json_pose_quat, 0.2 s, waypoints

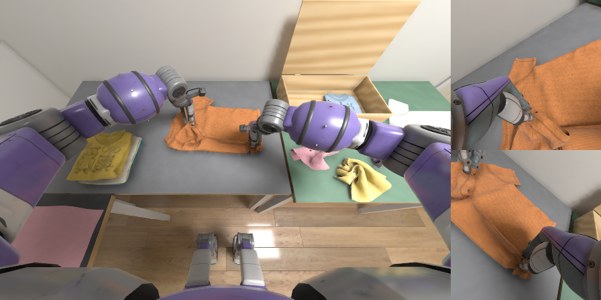R 435 -112 42, -29 -2 -96, 95 6 -29, 0, tips 16 42 125, 22 55 126, 5 51 125, -13 47 121. L 532 140 65, -31 -6 -95, -94 -15 32, 0, tips 16 -38 125, 21 -51 126, 6 -48 126, -12 -47 122. Base. Head 0 62. Camera 126 0 570, 47 0 -88, 0 -100 0
{"right": {"position": [0.435, -0.112, 0.042], "rotation": [0.100, -0.677, -0.721, 0.108], "gripper": 0.000, "thumb": [0.016, 0.042, 0.125], "index": [0.022, 0.055, 0.126], "middle": [0.005, 0.051, 0.125], "ring": [-0.013, 0.047, 0.121]}, "left": {"position": [0.532, 0.140, 0.065], "rotation": [0.127, 0.752, -0.639, -0.101], "gripper": 0.000, "thumb": [0.016, -0.038, 0.125], "index": [0.021, -0.051, 0.126], "middle": [0.006, -0.048, 0.126], "ring": [-0.012, -0.047, 0.122]}, "base": [0.000, 0.000, 0.000], "head": [-0.001, 1.083]}

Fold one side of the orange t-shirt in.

{"right": {"position": [0.436, -0.112, 0.037], "rotation": [0.111, -0.675, -0.720, 0.117], "thumb": [0.019, 0.075, 0.107], "index": [0.019, 0.035, 0.116], "middle": [0.005, 0.042, 0.120]}, "left": {"position": [0.539, 0.140, 0.049], "rotation": [0.130, 0.768, -0.618, -0.104], "gripper": 0.001, "thumb": [0.020, -0.074, 0.107], "index": [0.019, -0.029, 0.115], "middle": [0.005, -0.037, 0.120], "ring": [-0.012, -0.046, 0.121]}}
